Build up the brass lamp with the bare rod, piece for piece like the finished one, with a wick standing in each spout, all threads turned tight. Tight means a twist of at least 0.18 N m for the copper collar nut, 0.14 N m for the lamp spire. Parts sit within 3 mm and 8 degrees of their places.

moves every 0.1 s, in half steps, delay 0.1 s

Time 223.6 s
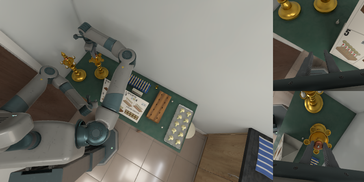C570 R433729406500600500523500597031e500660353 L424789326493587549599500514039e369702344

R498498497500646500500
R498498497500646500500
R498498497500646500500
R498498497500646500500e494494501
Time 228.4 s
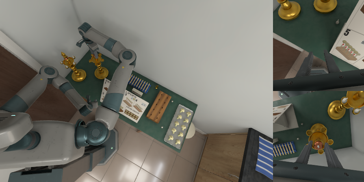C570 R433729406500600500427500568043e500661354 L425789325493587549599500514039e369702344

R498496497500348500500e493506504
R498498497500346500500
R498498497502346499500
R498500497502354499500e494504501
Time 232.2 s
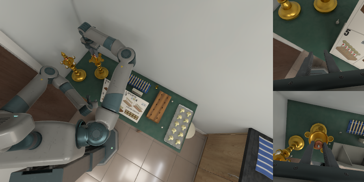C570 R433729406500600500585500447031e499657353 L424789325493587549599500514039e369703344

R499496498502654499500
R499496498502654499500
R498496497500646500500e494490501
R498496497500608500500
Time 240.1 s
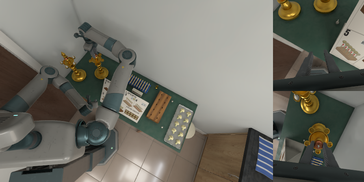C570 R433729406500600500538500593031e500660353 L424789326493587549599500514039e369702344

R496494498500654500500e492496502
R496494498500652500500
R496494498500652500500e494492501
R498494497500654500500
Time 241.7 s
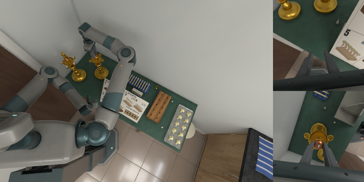C570 R433729407500600500474500404031e500654353 L424789326493587549599500514039e369702344

hold
hold
R500494496500500500513
hold
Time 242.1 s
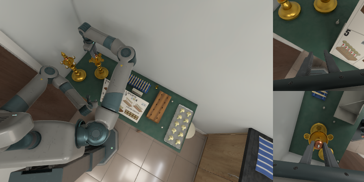C570 R433729407500600500471500404032e500654353 L424789326493587549599500514039e369702344

hold
hold
R496500498499492498500
R496498498499454498500
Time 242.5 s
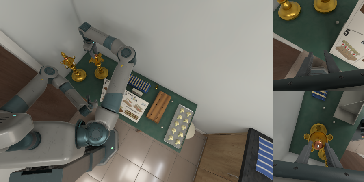C570 R433729406500600500471500404044e500654353 L425789325493587549599500514039e369702344

R496498498500410500500
R498496497500374500500e497512502
R499498498500356500500
R499498498500350500500e494506501
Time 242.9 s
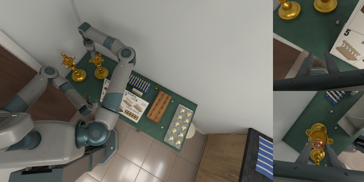C570 R433729406500600500516500401044e500655353 L424789326493587549599500514039e369702344

R499498498500348500500
R498498497500348500500
R498496497502346499500
R498498497502346499500e497510502
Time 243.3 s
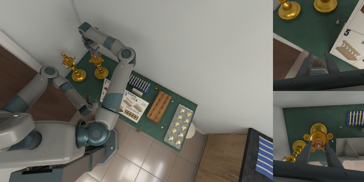C570 R433729406500600500583500444044e500656353 L424789326493587549599500514039e369703344

R498498497500346500500
R498498497500348500500
R498498497499348498500
R499498498502348499500e497508502
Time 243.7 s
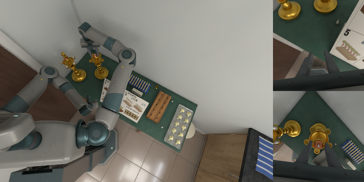C570 R433729406500600500597500523044e500658353 L424789326493587549599500514039e369703344

R499498498502346499500
R498496497500346500500
R498498497500346500500e493510504
R498498497500348500500
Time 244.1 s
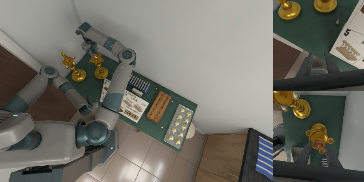C570 R433729406500600500549500587044e500659353 L424789326493587549599500514039e369702344

R498498497502348499500
R498498497502348499500e495508503
R499496498502346499500
R498496497500346500500
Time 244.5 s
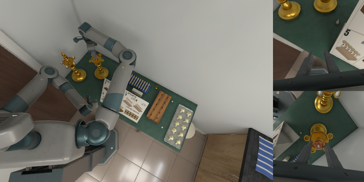C570 R433729406500600500470500595044e500661353 L424789326493587549599500514039e369702344

R498498497500346500500e492504502
R498500497500348500500
R497498499500348500500
R497496499500348500500e494504501
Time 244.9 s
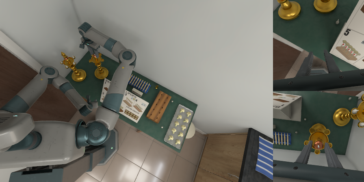C570 R433729406500600500410500543044e500661353 L424789325493587549599500514039e369703344

R496496498502346499500
R498498497502346499500
R498498497500354500500
R498498497500392500500e495506503
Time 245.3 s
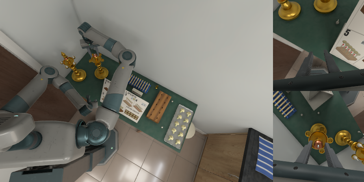C570 R433729406500600500407500463044e500662354 L424789326493587549599500514039e369703344

hold
hold
R498498497500492500460
R499498498500498500460
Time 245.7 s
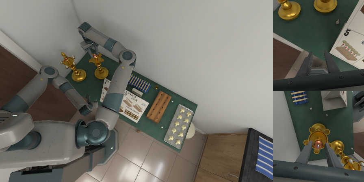C570 R433729406500600500427500432042e500662354 L424789326493587549599500514039e369702344

R498498497500500500469
R498498497500500500500
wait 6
R498500497500546500500
R498500497500590500500
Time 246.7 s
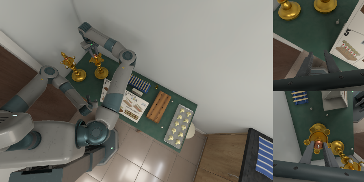C570 R433729406500600500427500432031e500662354 L424789326493587549599500514039e369702344

R498500497500630500500e494496501
R498500497500644500500
R498500497500650500500
R498498497500652500500
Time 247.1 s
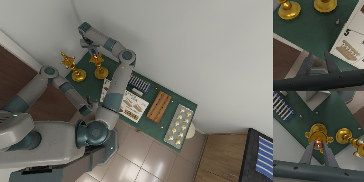C570 R433729406500600500400500490031e500662354 L424789326493587549599500514039e369702344

R498498497500654500500e494496501
R498498497500654500500
R498498497500654500500
R498498497500652500500
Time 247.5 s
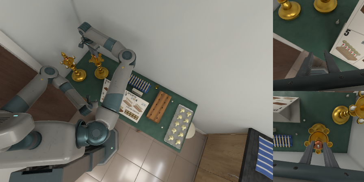C570 R433729406500600500425500566031e500661354 L424789326493587549599500514039e369703344

R498498497500652500500e496494500
R498498497500652500500
R498498497500654500500
R498498497502654499500
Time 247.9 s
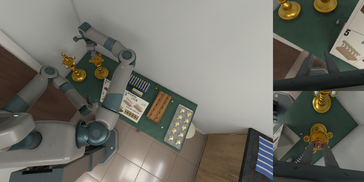C570 R433729406500600500497500600031e500660353 L424789326493587549599500514039e369703344

R498498497502654499500e494492501
R498498497500654500500
R498498497500654500500
R498498497500654500500
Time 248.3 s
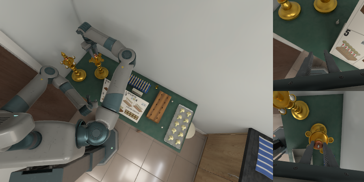C570 R433729406500600500571500570031e500659353 L424789326493587549599500514039e369703344

R498498497500652500500e494492501
R498498497500652500500
R498498497500652500500
R498498497500654500500
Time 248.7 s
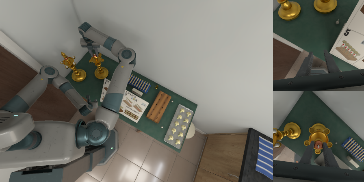C570 R433729407500600500600500496031e500658353 L424789326493587549599500514039e369702344

R498498497500654500500e494494501
R498498497500654500500
R498498497500654500500
R498498497500652500500e492492502
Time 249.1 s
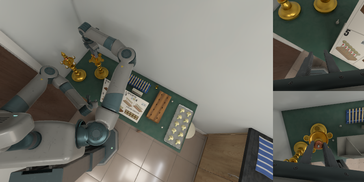C570 R433729406500600500564500424031e500657353 L424789326493587549599500514039e369702344

R498498497500652500500
R498498497500646500500
R498498497500608500500e491490501
R498498497500564500500
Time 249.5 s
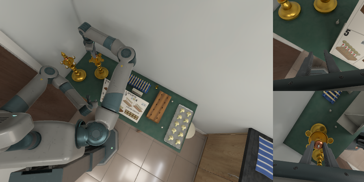C570 R433729406500600500490500401031e500655353 L424789326493587549599500514039e369702344

hold
hold
hold
hold
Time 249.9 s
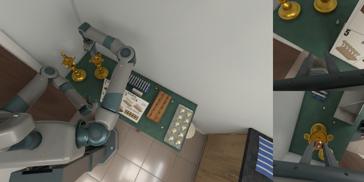C570 R433729406500600500472500404031e499654353 L424789326493587549599500514039e369703344

R498498497500500500512
hold
hold
hold
R498496497500492500500
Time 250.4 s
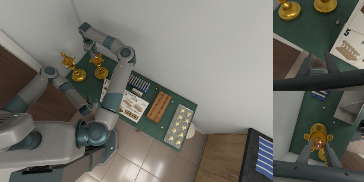C570 R433729406500600500471500404043e499654353 L424789326493587549599500514039e369703344

R498498497500454500500
R498498497500410500500
R498498497500374500500
R496498498500356500500e495512503
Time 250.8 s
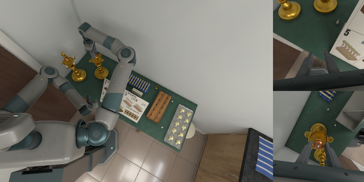C570 R433729406500600500498500400043e499655353 L424789326493587549599500514039e369703344

R496496498500350500500
R499496498502348499500
R498498497502348499500
R498498497500348500500e495510503
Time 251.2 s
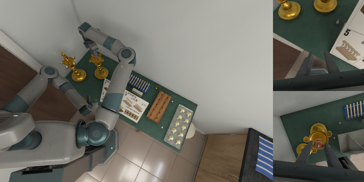C570 R433729406500600500570500429043e500656353 L424789326493587549599500514039e369703344

R498500497499348498500
R499498498499346498500
R498498497500346500500
R499496498500346500500e497510502
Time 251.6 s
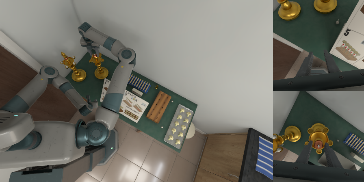C570 R433729406500600500600500503043e500658353 L424789326493587549599500514039e369702344

R499498498500348500500
R498498497502348499500
R496498498502348499500e495510503
R496498498500346500500
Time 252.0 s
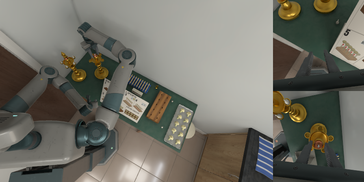C570 R433729406500600500566500575043e500659353 L424789326493587549599500514039e369702344

R499498498500346500500e494502501
R498498497500346500500
R498498497502346499500
R498496497502348499500
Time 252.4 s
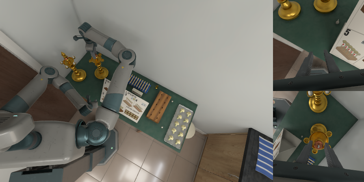C570 R433729406500600500489500599043e500660353 L424789325493587549599500514039e369703344

R498498497500348500500e495508503
R499498498500348500500
R499496498500346500500
R498498497500346500500e494504501
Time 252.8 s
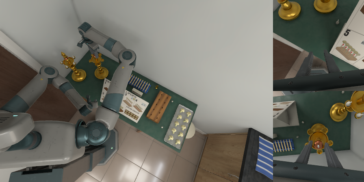C570 R433729406500600500420500560043e500661354 L424789326493587549599500514039e369702344

R498498497500346500500
R498498497500348500500
R496496498500348500500e495506503
R498496497500354500500
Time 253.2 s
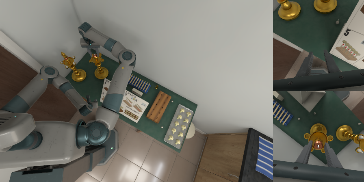C570 R433729406500600500402500482043e500662354 L424789326493587549599500514039e369703344

R498498497500392500500
hold
hold
R499498498502492499460
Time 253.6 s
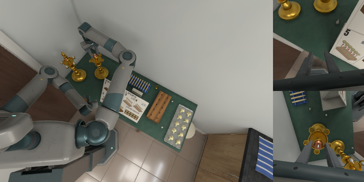C570 R433729406500600500426500433043e500663354 L425789326493587549599500514039e369702344

R499498498502498499460
R498498497500498500461
hold
R498496497500500500500
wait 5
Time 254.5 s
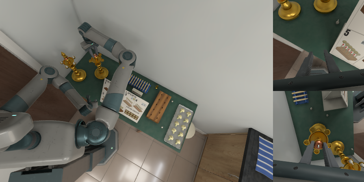C570 R433729406500600500427500431031e500663354 L424789326493587549599500514039e369702344

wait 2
R498494497500546500500
R498494497500592500500e496498500
R498494497500632500500
R498494497500648500500e494494501
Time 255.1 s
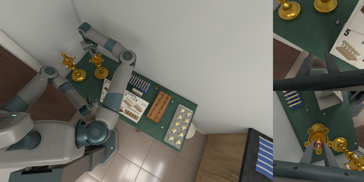C570 R433729406500600500412500453031e500663354 L424789326493587549599500514039e369702344

R498494497500652500500
R498494497500654500500e494494501
R498494497500654500500
R498494497500656500500e494494501
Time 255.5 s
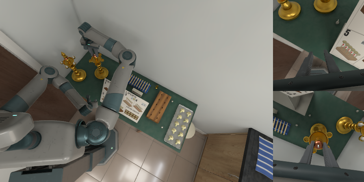C570 R433729406500600500405500532031e500662354 L424789326493587549599500514039e369702344

R498494497500656500500
R498494497502656499500
R498494497502656499500e492494502
R498494497502654499500
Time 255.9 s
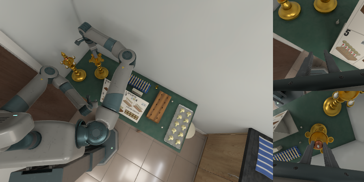C570 R433729406500600500460500592031e500661354 L424789326493587549599500514039e369702344

R498494497500654500500e492492502
R498494497500654500500
R498494497500656500500e492492502
R498494497500656500500
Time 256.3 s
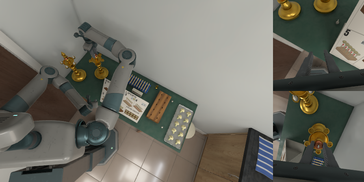C570 R433729406500600500540500592031e500660353 L424789326493587549599500514039e369702344

R498494497500656500500
R498494497502656499500e494494501
R498494497500656500500
R498494497500656500500e494490501
